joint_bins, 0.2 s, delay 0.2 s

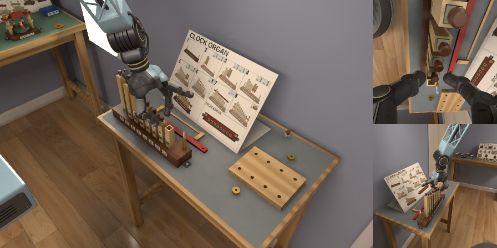R joints 0 28 2 126 -42 25 39, 606 -56 157, 12 -26 -96, 99 3 12, 30, tips 0 -28 176, 30 124 158, 0 25 179, -30 119 162. Torso joints 594. Camera 124 -609 796, 54 49 -68, 67 -74 0

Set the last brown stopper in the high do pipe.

134 121 133 128 133 132 117 51 128 128 128 128 128 128 128 128 128 128 129 127 128
